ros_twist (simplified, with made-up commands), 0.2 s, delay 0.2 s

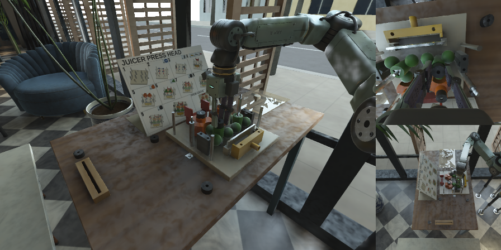R 588 72 115, 0 0 -100, 11 99 0, 29. Base. Camera 273 478 422, 64 -55 -54, -66 -75 -1

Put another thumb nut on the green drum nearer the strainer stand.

twist: {linear: {x: 0.000, y: 0.002, z: -0.001}, angular: {x: 0.00, y: -0.02, z: -1.96}}
gripper: {position: 0.020}
cmd_vel: {linear: {x: 0.000, y: 0.000}, angular: {z: 0.00}}
